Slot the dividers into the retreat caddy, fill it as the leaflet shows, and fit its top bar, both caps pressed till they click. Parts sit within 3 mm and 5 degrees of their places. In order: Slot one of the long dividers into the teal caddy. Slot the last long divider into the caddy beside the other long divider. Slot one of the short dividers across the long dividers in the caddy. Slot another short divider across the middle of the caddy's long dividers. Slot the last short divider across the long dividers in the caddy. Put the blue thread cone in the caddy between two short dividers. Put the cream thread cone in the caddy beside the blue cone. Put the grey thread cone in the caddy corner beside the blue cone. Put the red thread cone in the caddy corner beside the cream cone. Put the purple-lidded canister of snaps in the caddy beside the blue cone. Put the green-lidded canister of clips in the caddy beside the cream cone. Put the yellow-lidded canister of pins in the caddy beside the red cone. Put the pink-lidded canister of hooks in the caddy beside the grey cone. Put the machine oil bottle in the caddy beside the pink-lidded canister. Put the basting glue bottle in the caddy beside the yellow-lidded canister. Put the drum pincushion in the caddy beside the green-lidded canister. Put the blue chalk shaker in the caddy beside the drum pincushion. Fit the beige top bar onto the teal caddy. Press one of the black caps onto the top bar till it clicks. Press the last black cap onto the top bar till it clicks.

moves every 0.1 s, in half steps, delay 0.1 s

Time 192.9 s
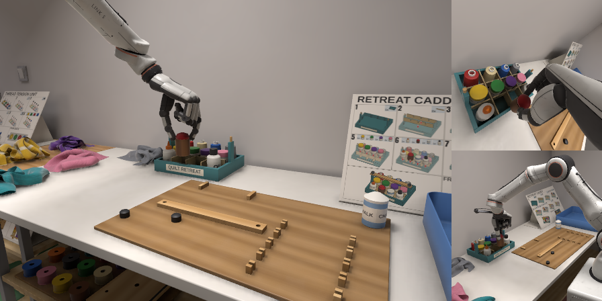C514 R465541478499600500600501506023t521535676i522595678m509564589r486561580l469560572e396432385

R497512530
R498508510503500499500
hold
hold
hold
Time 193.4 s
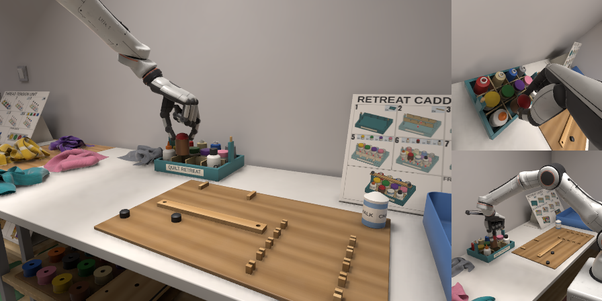C514 R463543487500600500600500502023t521535676i522595678m509564589r486561580l469560572e396439391

R501510498
R501522498
R502538496502500501500
R502544496
R500542496502500501500
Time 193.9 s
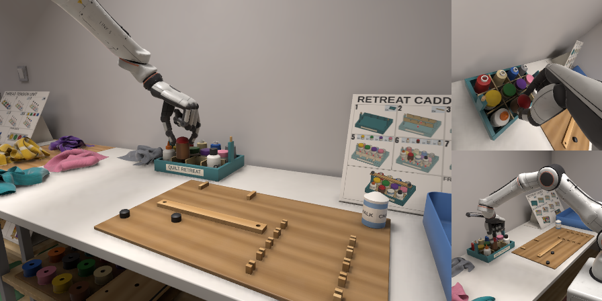C514 R464549486500600501600500502023t521535676i522595678m509564589r486561580l469560572e397441393

R499532497502500501500
R501520498
R502516496
R501508498
hold
